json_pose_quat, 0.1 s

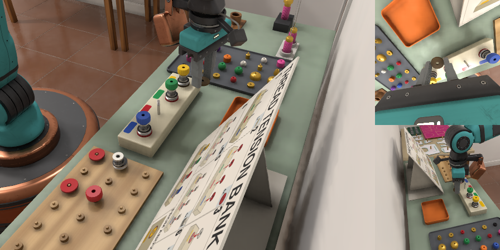R 681 243 109, -1 -1 -100, 9 -100 1, 31. Camera 1079 -226 536, -50 54 -68, 72 70 2
{"arm": {"position": [0.681, 0.243, 0.109], "rotation": [0.003, 0.999, 0.047, -0.004], "gripper": 0.031}}

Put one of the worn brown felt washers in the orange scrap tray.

{"arm": {"position": [0.729, 0.290, 0.093], "rotation": [0.000, 0.997, 0.074, -0.002], "gripper": 0.025}}
